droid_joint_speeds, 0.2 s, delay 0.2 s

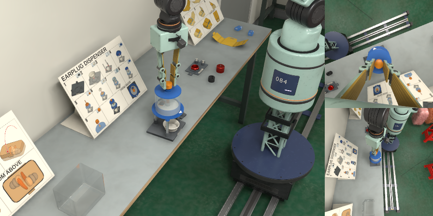R joints 27 33 104 0 42 -88, 691 -342 256, 0 0 -100, 87 -49 0, 32. Torso joints 144. Base. Camera 1810 303 1141, -67 -40 -62, -52 86 0

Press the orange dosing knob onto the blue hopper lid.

[0.00, 0.00, 0.00, 0.00, 0.00, 0.00, 0.87, 0.000, 0.000, 0.000, 0.00]
